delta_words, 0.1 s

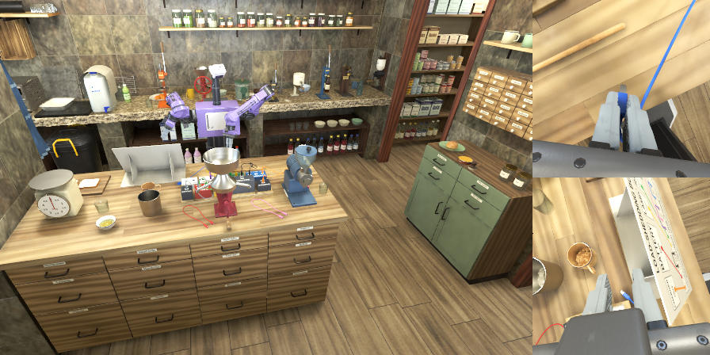R -619 774 1716, -54 84 -4, -9 -1 100, 27. L -255 971 1978, -9 97 -22, -92 0 40, 11. Base. Camera 1128, 1 53 85, 100 -1 0

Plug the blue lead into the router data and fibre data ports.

R right 0 L left 2 up 4 away 7 ccw 1 close 11 B500500500
